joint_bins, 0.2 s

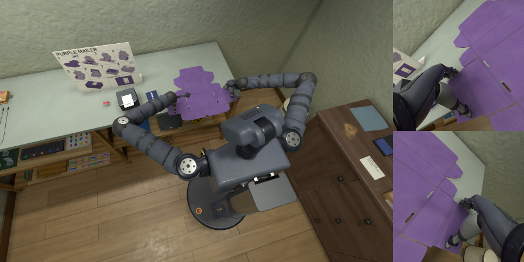R joints 105 43 -123 105 58 -52 78, 580 -198 817, -5 0 -100, 100 -1 -5, 96, tips 15 -12 123, 21 106 124, 4 106 125, -13 107 122, -28 104 102. L joints 99 46 -115 105 57 -55 73, 582 203 817, -5 0 -100, -100 0 5, 96, tips 15 12 123, 21 -106 124, 3 -107 125, -13 -107 122, -28 -104 102. Torso joints 590. Base. Camera -115 254 1810, 42 -13 -90, -27 -96 2

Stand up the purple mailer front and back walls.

128 128 128 128 128 128 128 255 128 128 128 128 128 128 128 128 128 128 128 128 128 128 128 128 128 128 128 128 128 128 255 128 128 128 128 128 128 129 128 128 128 128 128 128 128 128 128 128 128 128
